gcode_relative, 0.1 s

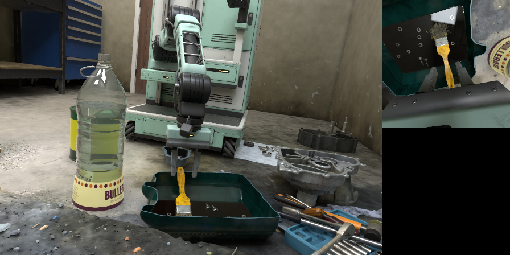R 813 170 117, 1 0 -100, 38 -93 0, 46. Camera 1475 327 390, -95 -22 -22, -24 96 11

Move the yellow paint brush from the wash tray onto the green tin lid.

G91 G1 X0.1 Y0.0 Z-2.0 A0.0 B0.0 C0.5 S39.7
